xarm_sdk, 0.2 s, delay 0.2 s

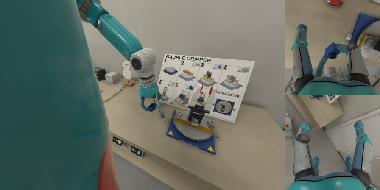R 329 -370 432, 57 50 -66, 73 -67 13, 126, tips 0 -73 123, 72 0 123, 0 72 123, -72 0 123. L 335 352 85, 19 -7 -98, 98 -3 20, 27, tips 0 19 122, 79 0 121, 0 -22 122, -77 0 121. Base. Head 60 33. Camera 121 77 371, 42 72 -54, 86 -51 0
right.set_servo_cartesian([329.3, -369.9, 431.8, 168.8, -47.9, 56.1])
right.set_gripper_position(850)
right.move_thumb(0.0, -72.6, 123.2)
right.move_index(72.4, 0.0, 123.3)
right.move_middle(0.0, 72.4, 123.3)
right.move_ring(-72.4, 0.0, 123.3)
left.set_servo_cartesian([334.6, 351.9, 84.6, 168.7, 3.6, 87.8])
left.set_gripper_position(182)
left.move_thumb(0.0, 18.6, 121.6)
left.move_index(78.7, 0.0, 120.5)
left.move_middle(0.0, -21.8, 122.2)
left.move_ring(-76.8, 0.0, 121.3)
base.move(0.0, 0.0, 0.0)
head.move(59.6, 32.9)

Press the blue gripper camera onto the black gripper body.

right.set_servo_cartesian([329.1, -369.7, 431.6, 168.8, -47.9, 56.1])
right.move_ring(-72.3, 0.0, 123.3)
left.set_servo_cartesian([340.8, 342.3, 111.3, 169.0, -8.0, 52.2])
left.set_gripper_position(82)
left.move_thumb(0.0, -10.3, 101.4)
left.move_index(75.7, 0.0, 121.5)
left.move_middle(0.0, 20.1, 88.2)
left.move_ring(-75.6, 0.0, 121.9)
head.move(59.5, 32.9)
